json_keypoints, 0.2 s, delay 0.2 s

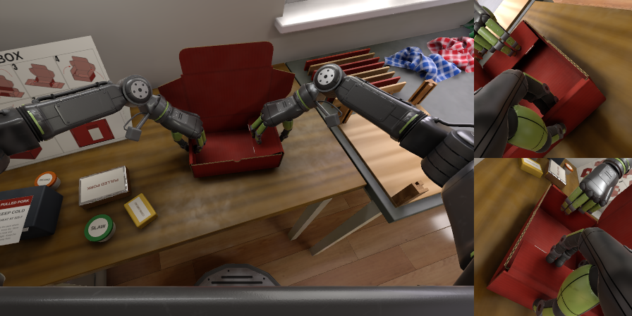R 507 -94 870, -2 14 -99, -12 98 14, 53, tips 15 10 124, 24 76 125, 6 79 125, -10 40 66, -21 39 60. L 482 130 854, 0 0 -100, 6 100 0, 5, tips 15 -34 124, 23 -56 124, 7 -52 125, -10 -43 56, -22 -42 51. Base. Head 0 57. Camera 94 0 1407, 54 0 -84, 0 -100 0
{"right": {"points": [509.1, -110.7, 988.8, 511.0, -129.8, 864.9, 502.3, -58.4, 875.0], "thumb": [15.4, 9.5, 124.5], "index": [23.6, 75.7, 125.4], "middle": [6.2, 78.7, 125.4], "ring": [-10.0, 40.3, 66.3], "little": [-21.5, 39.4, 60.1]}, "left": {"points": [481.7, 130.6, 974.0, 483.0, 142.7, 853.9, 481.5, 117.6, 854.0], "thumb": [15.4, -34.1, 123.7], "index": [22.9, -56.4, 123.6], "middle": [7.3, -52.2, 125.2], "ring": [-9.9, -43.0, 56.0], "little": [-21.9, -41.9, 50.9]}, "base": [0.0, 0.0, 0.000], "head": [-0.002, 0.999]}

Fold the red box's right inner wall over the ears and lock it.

{"right": {"points": [503.1, -89.2, 976.3, 510.6, -129.4, 859.5, 499.4, -70.3, 854.1], "thumb": [15.4, 17.6, 123.5], "index": [23.5, 71.4, 124.4], "middle": [6.2, 74.1, 124.4], "ring": [-10.0, 40.3, 64.3], "little": [-21.5, 39.4, 58.1]}, "left": {"points": [481.6, 130.8, 974.0, 482.7, 140.5, 854.0, 481.5, 120.6, 854.1], "thumb": [13.8, -48.3, 118.8], "index": [22.5, -53.9, 122.4], "middle": [5.6, -42.1, 120.0], "ring": [-10.0, -43.2, 55.9], "little": [-21.5, -41.9, 50.7]}, "base": [0.0, 0.1, 0.000]}
